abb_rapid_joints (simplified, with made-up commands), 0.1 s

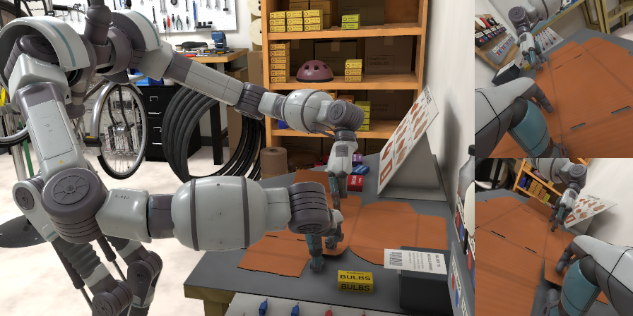R joints 75 39 -53 72 102 -65 -66, 801 -179 6, 3 19 -98, 17 97 19, 23, tips 25 28 133, 25 88 135, 9 55 93. L joints 78 35 -56 81 86 -69 -49, 776 108 23, 0 0 -100, -16 99 0, 48, tips 21 -12 153, 21 -106 155, 9 -54 87. Torso joints 460. Base. Camera 993 -1142 591, -36 87 -32, 93 37 -6
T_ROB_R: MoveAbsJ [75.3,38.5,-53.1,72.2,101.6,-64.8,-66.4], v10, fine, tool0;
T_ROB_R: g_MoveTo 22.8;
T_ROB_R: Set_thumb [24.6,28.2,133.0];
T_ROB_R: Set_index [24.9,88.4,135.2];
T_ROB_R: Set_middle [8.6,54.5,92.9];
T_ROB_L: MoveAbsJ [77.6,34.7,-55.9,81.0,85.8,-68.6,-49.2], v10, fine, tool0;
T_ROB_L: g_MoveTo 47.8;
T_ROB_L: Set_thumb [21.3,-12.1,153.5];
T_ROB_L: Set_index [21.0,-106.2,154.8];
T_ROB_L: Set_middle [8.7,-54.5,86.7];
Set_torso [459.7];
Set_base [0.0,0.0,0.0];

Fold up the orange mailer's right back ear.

T_ROB_R: MoveAbsJ [75.2,37.6,-53.3,71.1,101.1,-64.5,-66.8], v80, fine, tool0;
T_ROB_R: g_MoveTo 22.9;
T_ROB_R: Set_thumb [24.4,28.2,133.6];
T_ROB_R: Set_index [24.7,88.3,135.2];
T_ROB_R: Set_middle [8.6,53.7,93.0];
T_ROB_L: MoveAbsJ [77.0,34.3,-56.1,79.7,85.7,-68.1,-50.3], v100, fine, tool0;
T_ROB_L: Set_thumb [21.4,-10.1,153.5];
T_ROB_L: Set_index [22.0,-105.2,154.9];
T_ROB_L: Set_middle [8.7,-54.5,82.7];
Set_base [0.0,0.1,0.0];
